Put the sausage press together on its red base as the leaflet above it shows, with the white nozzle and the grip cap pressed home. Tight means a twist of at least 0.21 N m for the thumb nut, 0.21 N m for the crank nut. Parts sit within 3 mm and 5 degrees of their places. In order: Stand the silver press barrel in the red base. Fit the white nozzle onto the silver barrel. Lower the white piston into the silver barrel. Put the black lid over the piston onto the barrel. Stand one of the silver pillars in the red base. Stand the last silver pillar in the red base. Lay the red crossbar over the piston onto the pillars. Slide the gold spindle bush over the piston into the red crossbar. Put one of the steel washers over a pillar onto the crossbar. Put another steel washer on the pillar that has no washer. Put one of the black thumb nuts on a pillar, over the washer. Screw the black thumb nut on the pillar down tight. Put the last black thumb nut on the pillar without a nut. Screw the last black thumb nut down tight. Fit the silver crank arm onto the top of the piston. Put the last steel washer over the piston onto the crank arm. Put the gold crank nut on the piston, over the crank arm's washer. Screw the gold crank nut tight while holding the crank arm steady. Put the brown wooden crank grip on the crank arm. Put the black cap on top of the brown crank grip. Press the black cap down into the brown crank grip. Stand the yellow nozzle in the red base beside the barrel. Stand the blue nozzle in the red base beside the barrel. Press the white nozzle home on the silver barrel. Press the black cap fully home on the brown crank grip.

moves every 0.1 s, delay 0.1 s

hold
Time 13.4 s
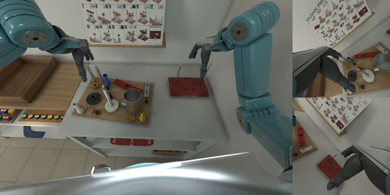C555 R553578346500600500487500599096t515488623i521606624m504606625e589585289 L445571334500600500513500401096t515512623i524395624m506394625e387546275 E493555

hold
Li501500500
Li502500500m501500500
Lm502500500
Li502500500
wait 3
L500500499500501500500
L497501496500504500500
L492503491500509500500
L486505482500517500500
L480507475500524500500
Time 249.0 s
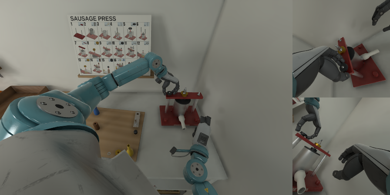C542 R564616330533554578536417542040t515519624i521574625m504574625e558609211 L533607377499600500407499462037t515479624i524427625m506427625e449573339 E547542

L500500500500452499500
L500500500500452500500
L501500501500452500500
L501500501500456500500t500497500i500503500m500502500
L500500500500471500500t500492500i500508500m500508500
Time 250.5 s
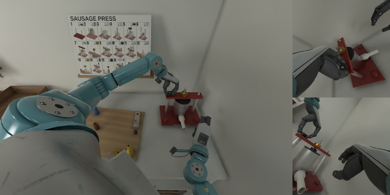C542 R564616330533554578536417542040t515519624i521574625m504574625e558609211 L533607377499600500402499480021t517471624i524435625m506435625e449572339 E547542

L501499501500545499500t499491498i500505499m500504499
L501499501500530499500t500497499i500502499m500502499
L501499500500509499500t500501500i500499500m500499500
L500500500500484500500t500501500i499498500m500498500
L500500501500464500500t500501500i500497500m500497500
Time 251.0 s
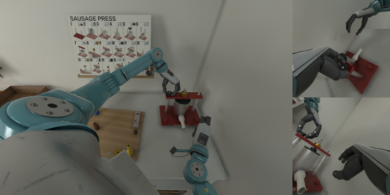C542 R564616330533554578536417542040t515519624i521574625m504574625e558609211 L533607377500600500404500527024t517473625i524435625m506434625e459570341 E547542

L500500500500454500500t500502500i500497500m500497500
L500500500500452500500t500506500i500494500m500495500
L500500500500453499500t499506500i500494500m500495500
L500500500500453499500i500496500
L500500500499452500500t499502500
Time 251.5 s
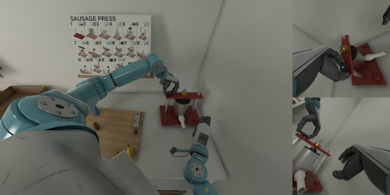C542 R564616330533554578536417542040t515519624i521574625m504574625e558609211 L533607377499600500415500448036t516478625i524427626m506428625e447572339 E547542

L501500500500452500500
L501500500500452500500
L501500500500455500500t499496500i500503500m500502500
L500500500500471500500t499490500i500509500m500508500
L500500501500491500500t500487500i500512500m500512500
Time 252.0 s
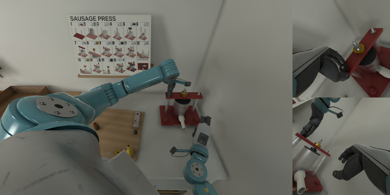C542 R564616330533554578536417542040t515519624i521574625m504574625e558609211 L533607377500600500480500402035t515478625i524428626m506428625e458578337 E547542

L499500501500516501500t500489500i500512500m500512500
L499500501500536501500t500499499i500500499m500499499
L499501500500546500500t500493497i499500498m500499498
L499501500500548500500t500488496i499502498m500501498
L499500501500548499500t499488496m500503498
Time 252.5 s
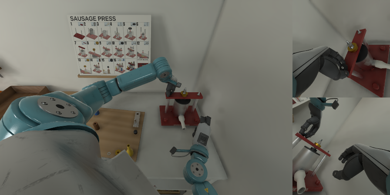C542 R564616330533554578536417542040t515519624i521574625m504574625e558609211 L533607377499600500438499422023t516472624i524435625m506433625e452576337 E547542

L500499501499548499500t499488497i499506499m500505499
L500499502499548499500m500506498
L501499502500549499500i499507498
L501499501500549499500t498489497
L501499501500545499500
